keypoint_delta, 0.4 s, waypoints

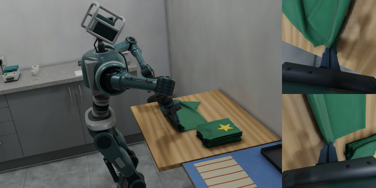R 114 898 1635, 34 94 8, 92 -34 20, 3. L 28 898 2013, 33 94 8, -92 34 -20, 3. Base. Camera 970, -4 39 92, 99 11 0

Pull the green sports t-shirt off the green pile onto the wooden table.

R466533493506497502498500500 L467533493507497501498500499 B500500500
